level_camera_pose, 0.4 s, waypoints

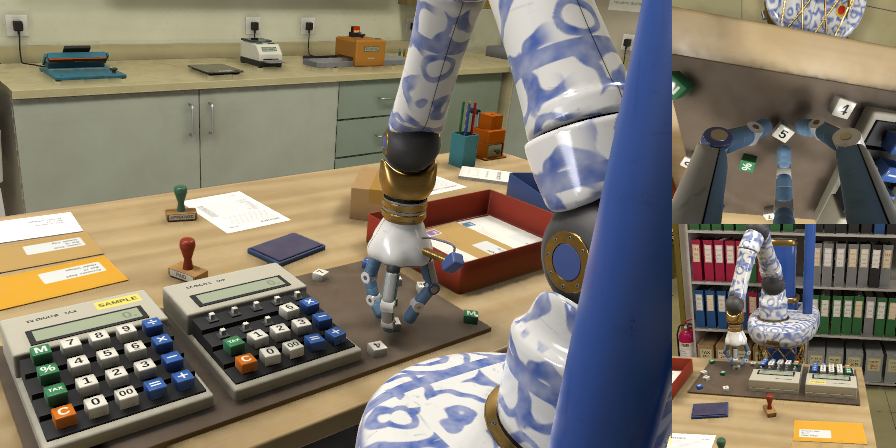R 107 456 833, 0 100 0, -97 -1 -23, 31, tips 0 -24 147, 20 12 146, -20 12 147. Base. Camera 487, 2 36 93, 100 -6 0
R527614458500600500403499477031t500500500i500500500m500500500 B500500500

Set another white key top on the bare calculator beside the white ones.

R527616458499600500403499477019t500507500i495497500m504497500
